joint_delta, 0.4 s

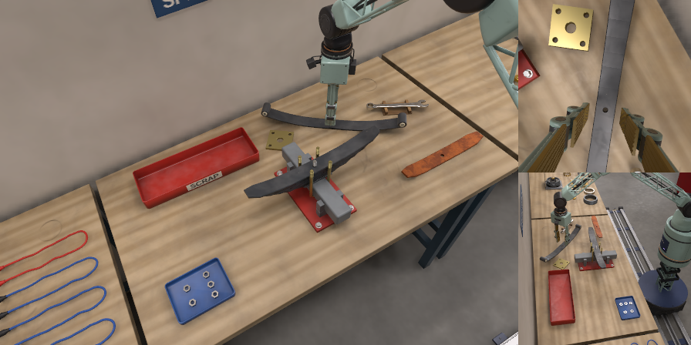R joints 4 54 77 1 49 -54, 960 -56 63, -1 1 -100, 76 -64 -2, 62. Torso joints 158. Base. Camera 224 539 960, 57 -23 -79, -48 -87 -9

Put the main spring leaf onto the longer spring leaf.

R497502511488477516500 B500500500
